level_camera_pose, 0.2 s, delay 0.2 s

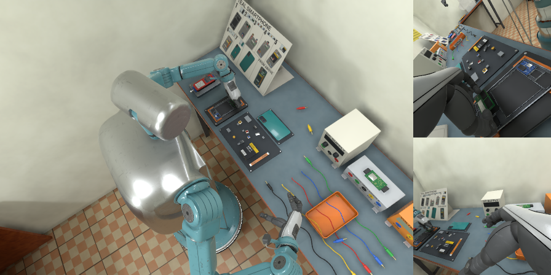R 67 998 215, -43 57 69, 85 0 53, 96, tips 15 -12 123, 21 106 124, 4 106 125. L -72 1201 779, 0 100 0, -52 0 86, 24, tips 17 -20 106, 16 -74 108, 6 -44 64. Base. Camera 1224, -16 88 44, 98 17 0
R517749304457557569585500553096t500500500i500500500m500500500 L482800445500600500448500586024t500500500i500500500m500500500 B500500500

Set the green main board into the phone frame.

L482802445500600500454500589009t500496499i501503499
